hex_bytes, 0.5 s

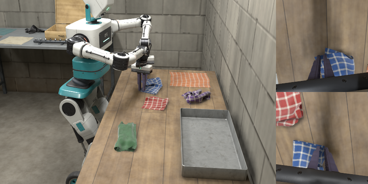R 25 861 1972, 1 100 0, -90 1 43, 18. L 47 861 2144, 1 100 0, 100 -1 0, 11. Base. Camera 876, 0 41 91, 100 0 0

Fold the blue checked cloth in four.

8087FC7FD8048027E9EB88008018008018007F2FA8800800800
